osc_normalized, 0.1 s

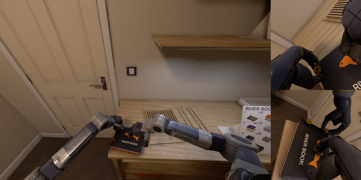R 442 -50 66, 1 0 -100, 55 83 0, 51, tips 15 14 124, 23 79 125, 6 79 125, -10 40 66, -22 39 59. L 525 67 69, -1 1 -100, -91 42 1, 18, tips 15 -32 124, 23 -65 125, 6 -63 125, -10 -42 57, -22 -42 52. Base. Camera 119 -9 665, 82 -9 -57, -11 -99 0

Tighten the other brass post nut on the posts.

[0.000, 0.000, 0.000, 0.000, 0.000, 0.000, -0.12, 0.000, 0.000, 0.000, 0.000, 0.000, 0.000, 0.000, 0.000, 0.000, 0.000, 0.000, 0.000, 0.000, 0.000, 0.000, 0.001, 0.002, -0.002, -0.003, 0.003, -0.300, 0.95, -0.001, 0.007, 0.003, 0.000, 0.000, 0.000, 0.000, 0.000, 0.000, 0.000, 0.000, 0.000, 0.000, 0.000, 0.000, 0.000, 0.000, 0.000]
